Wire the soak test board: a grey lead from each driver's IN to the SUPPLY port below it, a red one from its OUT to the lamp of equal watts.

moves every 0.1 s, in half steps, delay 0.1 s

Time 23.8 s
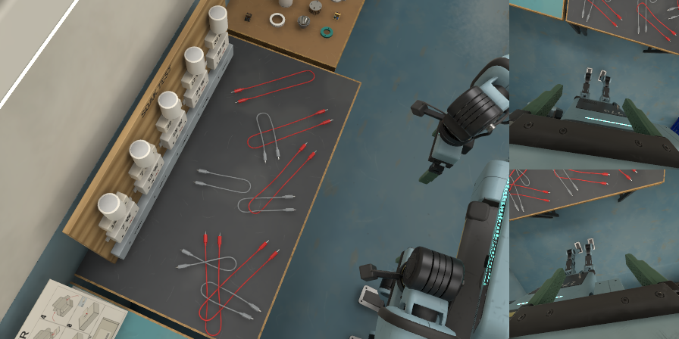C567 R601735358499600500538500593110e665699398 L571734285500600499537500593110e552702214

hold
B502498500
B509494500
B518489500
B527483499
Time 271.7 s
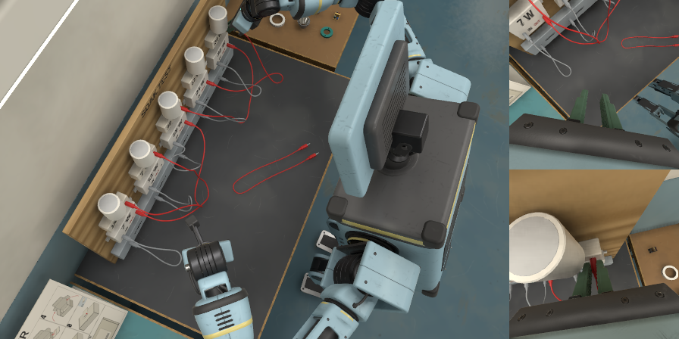C567 R481793495448582523541500591011e586754491 L474788315493596529598500522024e510752231

hold
hold
hold
R500500500 L501502502500502500500
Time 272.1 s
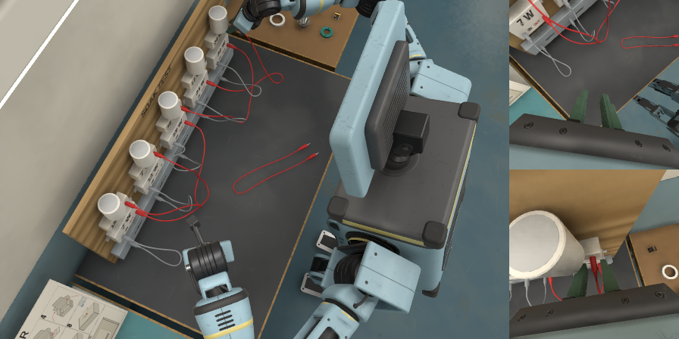C567 R482792494448582523541500591024e587754491 L474788315493596529598500522024e510752231

R507488497 L507508512500506500500
R520474490500498500500 L516514526502510499500
R540462480499496498500 L531526548503516501500
R559458470499490496500 L543538567504522500500
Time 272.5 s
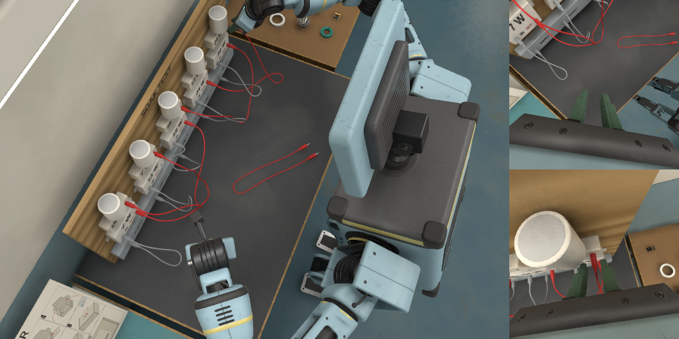C567 R485789493448582523540500592024e588753491 L476791319495595530599500516024e508752232

R574470458497476493500 L549542577504528500500
R582488447495460487500 L553544580504528500500
R587504438495448483500e563500508 L553546580506528500500
R590512433496440480500e555500504 L553546580506530500500
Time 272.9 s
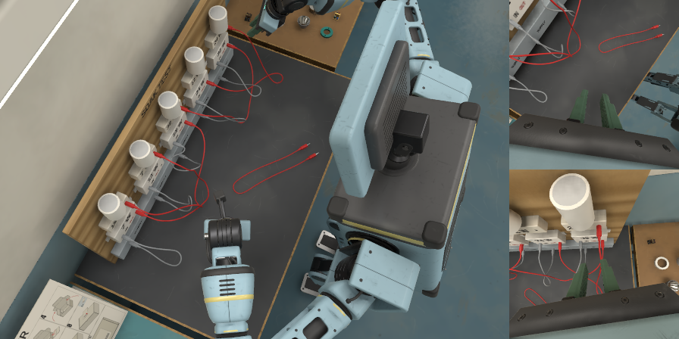C567 R501783483450586510518500598024e601752494 L487800336501594533600500496024e500752240

R591514430498438479500e550502502 L553546580506530498500
R592514432500438478500 L553546582506528498500
R589514437503440480500 L553546582506528500500
R583514444505444481500 L555548580506528498500
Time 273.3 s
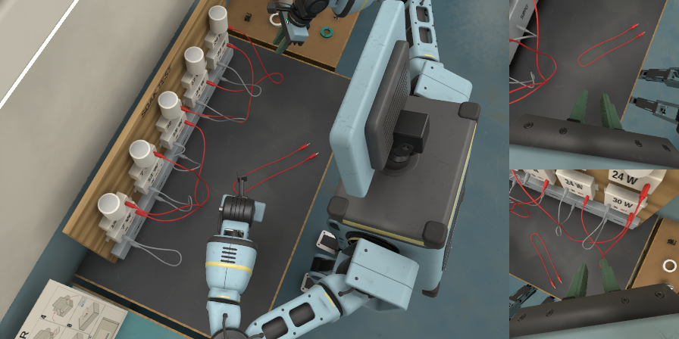C567 R521786468463592490473499596024e612752494 L499811354510593536597500474024e489755255

R563508458505456485500 L554546578506528498500
R541506473503472490500 L552544578506530498500e471526591
R520504486500486494500 L553544580506530498500e478526597
L553546580504528499500e485532598
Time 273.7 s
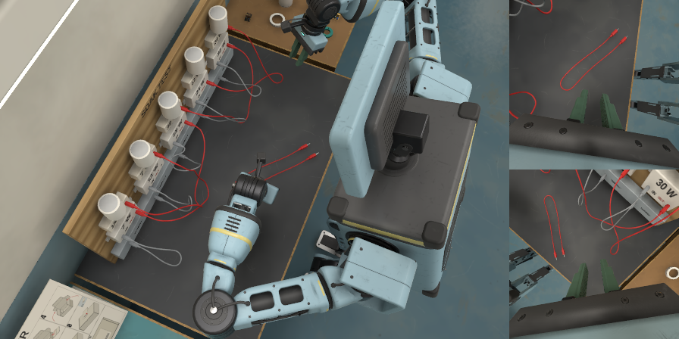C567 R533788460475596485448499585024e617753494 L511821371520591536588499453024e482762274

L553546580504528499500e491534598
R500502500 L554546578506528498500e498538595
L554546578505528496500e507540594
L552544578505528496500e515538593
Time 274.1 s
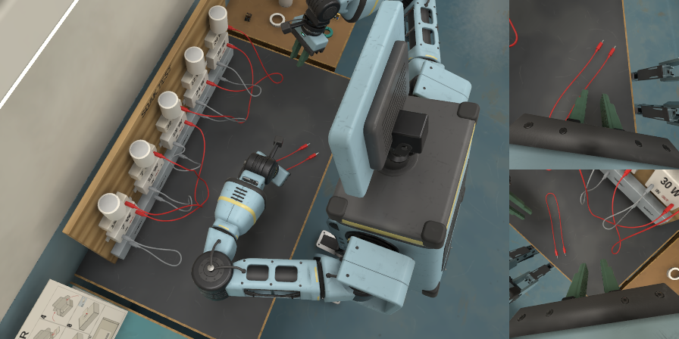C567 R533788460476596484447500585024e617754494 L523831389529590533576500435024e479769296

L552544578505528496500
L553546576503528497500
L552546574503528497500
L546540568503526497500
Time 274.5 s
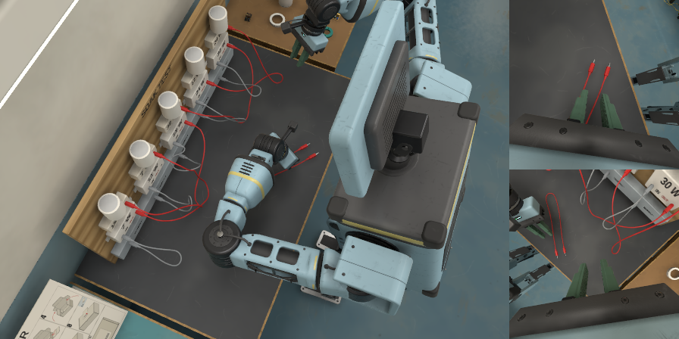C567 R533788460476596484447500585024e617753494 L535841406539588528560499420024e484778317

L535530551504518499500
L521518533502510499500
L510510515502504499500
hold
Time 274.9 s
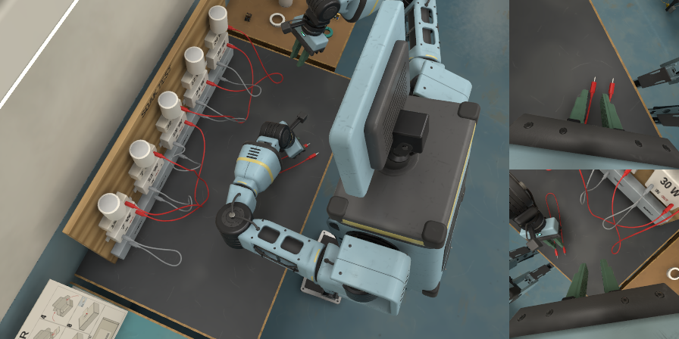C567 R533788460476596484447500585024e617753494 L542847416544587524549499413024e491785331

L497500499500500500500
hold
hold
L508518503500498500500e504504505
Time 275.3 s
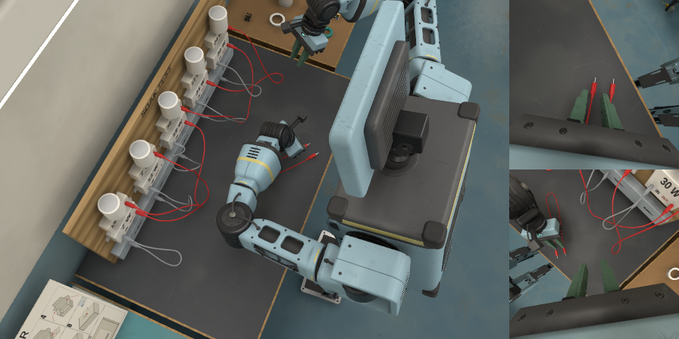C567 R533788460476596484447500585024e617753494 L542847416544587524549499413024e492785331

L516536507500496500500e510514509
L518544508500496500500e513522510
L514540508503496501500e514522508
L508536503e512518504
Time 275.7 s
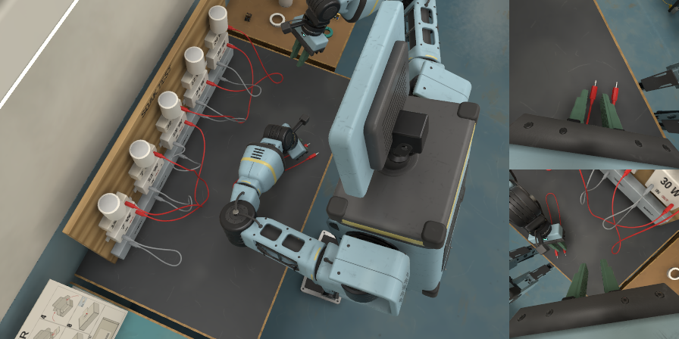C567 R533788460476596484447500585024e617754494 L545855417543587525551500414024e494788333

L505526502e510514503
L503516501
hold
hold
L502504499500500500476
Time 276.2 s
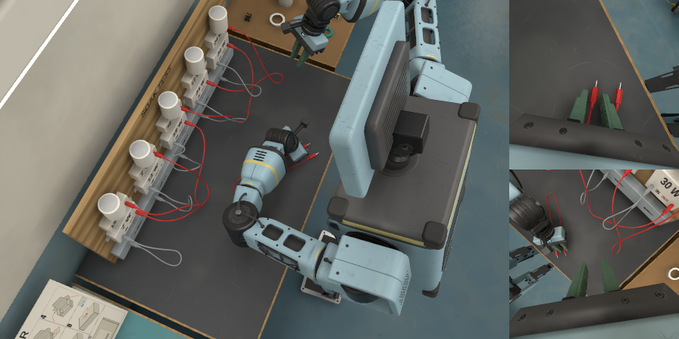C567 R533788460476596484447500585024e617753494 L546859418543587526551501414024e495791333

L502502499
hold
L500502504
hold
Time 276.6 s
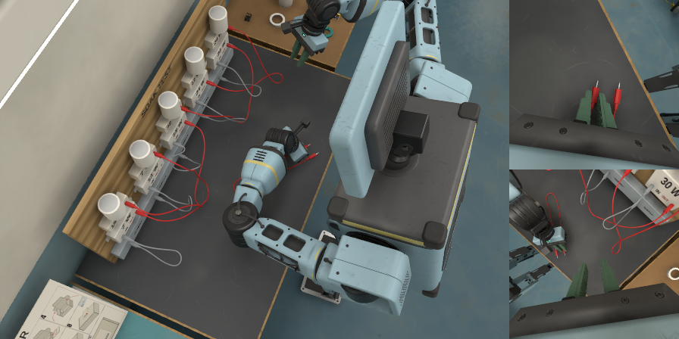C567 R533788460476596484447500585024e617753494 L546859417543586526551500414011e495791333

hold
L500502500
hold
L500500500
L500486500
L497466499500498500500
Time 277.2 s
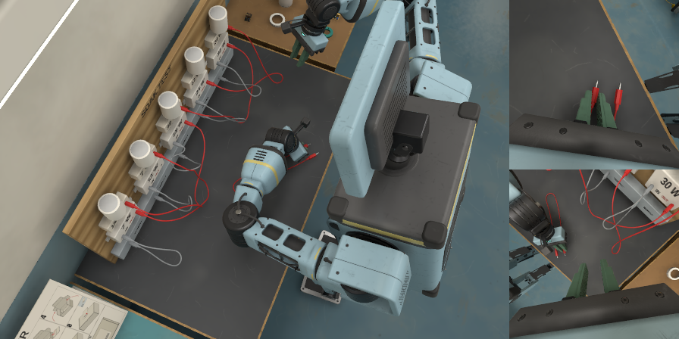C567 R533788460476596484447500585024e617753494 L546859418543586526551501414011e495791333

L490440497500490500500
L479418495499480498500
L465408492499468498500e466440473
L453410488500458500500
